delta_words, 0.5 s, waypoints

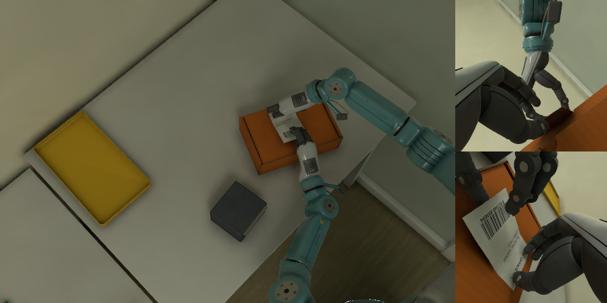R 153 1323 714, -17 92 34, -94 -6 -33, 31, tips 16 26 124, 21 72 125, 4 72 125. L 185 1305 621, -27 47 84, 14 88 -44, 23, tips 16 -25 124, 21 -63 125, 4 -63 125. Base. Camera 2180, -1 92 40, 100 1 0

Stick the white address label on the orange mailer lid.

R right 2 down 7 away 2 tipaway 0 open 6t500493501i500500500m500500500 L left 18 up 2 near 16 tipaway 0 close 4t500496500i500500500m500500500 B500500500
